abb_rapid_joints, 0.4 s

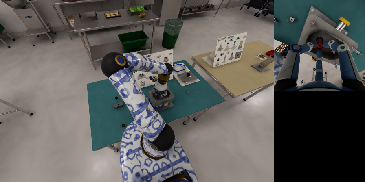R joints -30 51 -79 128 62 59 4, 360 -181 159, 0 0 -100, -1 -100 0, 21, tips 0 -18 147, 17 10 146, -17 9 147. Torso joints 594. Base. Head -20 54. Camera 8 126 808, 55 -20 -81, -34 -94 0
MoveAbsJ [-30.2,50.7,-78.6,128.1,62.0,59.2,4.3], vmax, fine, tool0;
g_MoveTo 21.4;
Set_thumb [0.0,-17.6,146.7];
Set_index [16.7,10.4,145.9];
Set_middle [-16.6,9.0,146.7];
Set_torso [593.7];
Set_base [0.0,0.0,0.0];
Set_head [-20.1,54.5];

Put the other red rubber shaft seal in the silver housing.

MoveAbsJ [-27.9,52.1,-74.2,128.8,65.7,56.4,2.2], vmax, fine, tool0;
g_MoveTo 6.6;
Set_thumb [0.0,-13.9,145.6];
Set_index [13.5,7.9,144.3];
Set_middle [-11.9,5.5,144.6];
Set_base [0.2,0.2,0.0];
